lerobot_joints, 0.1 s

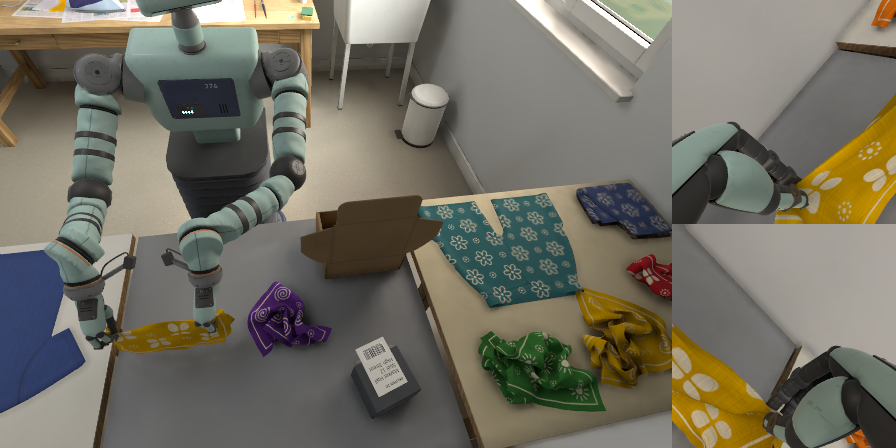R joints 59 19 -8 74 47 -102 51, 670 -186 937, 0 0 -100, 100 -1 0, 0, tips 13 33 103, 18 45 104, 3 45 104. L joints 76 13 -38 57 53 -92 72, 672 13 937, 0 0 -100, -100 1 0, 0, tips 13 -32 106, 18 -43 106, 4 -40 105. Torso joints 236. Base. Camera 988 191 1704, -58 14 -80, 16 99 6
{"right_j1.pos": 58.6, "right_j2.pos": 18.8, "right_j3.pos": -8.3, "right_j4.pos": 74.0, "right_j5.pos": 46.8, "right_j6.pos": -102.2, "right_j7.pos": 51.2, "right_grip.pos": 0, "right_thumb_x.pos": 13.0, "right_thumb_y.pos": 33.4, "right_thumb_z.pos": 102.5, "right_index_x.pos": 17.9, "right_index_y.pos": 44.7, "right_index_z.pos": 104.0, "right_middle_x.pos": 3.3, "right_middle_y.pos": 44.9, "right_middle_z.pos": 103.8, "left_j1.pos": 76.3, "left_j2.pos": 12.7, "left_j3.pos": -38.2, "left_j4.pos": 57.0, "left_j5.pos": 53.0, "left_j6.pos": -92.1, "left_j7.pos": 71.6, "left_grip.pos": 0, "left_thumb_x.pos": 13.4, "left_thumb_y.pos": -32.2, "left_thumb_z.pos": 106.0, "left_index_x.pos": 18.0, "left_index_y.pos": -42.8, "left_index_z.pos": 105.7, "left_middle_x.pos": 3.6, "left_middle_y.pos": -39.7, "left_middle_z.pos": 105.5, "t1.pos": 235.9, "forward.pos": 0.0, "left.pos": 0.0, "turn_left.pos": 0.0}

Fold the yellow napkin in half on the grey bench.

{"right_j1.pos": 57.3, "right_j2.pos": 18.7, "right_j3.pos": -8.4, "right_j4.pos": 75.4, "right_j5.pos": 46.5, "right_j6.pos": -102.2, "right_j7.pos": 51.5, "right_grip.pos": 0, "right_thumb_x.pos": 13.1, "right_thumb_y.pos": 36.8, "right_thumb_z.pos": 101.8, "right_index_x.pos": 17.6, "right_index_y.pos": 42.2, "right_index_z.pos": 103.0, "right_middle_x.pos": 3.3, "right_middle_y.pos": 44.6, "right_middle_z.pos": 103.6, "left_j1.pos": 75.1, "left_j2.pos": 12.8, "left_j3.pos": -38.5, "left_j4.pos": 58.3, "left_j5.pos": 52.4, "left_j6.pos": -92.2, "left_j7.pos": 72.3, "left_grip.pos": 0, "left_thumb_x.pos": 13.4, "left_thumb_y.pos": -47.8, "left_thumb_z.pos": 100.9, "left_index_x.pos": 16.5, "left_index_y.pos": -34.0, "left_index_z.pos": 102.1, "left_middle_x.pos": 4.0, "left_middle_y.pos": -36.9, "left_middle_z.pos": 103.8, "t1.pos": 235.8, "forward.pos": 0.0, "left.pos": -0.1, "turn_left.pos": 0.0}
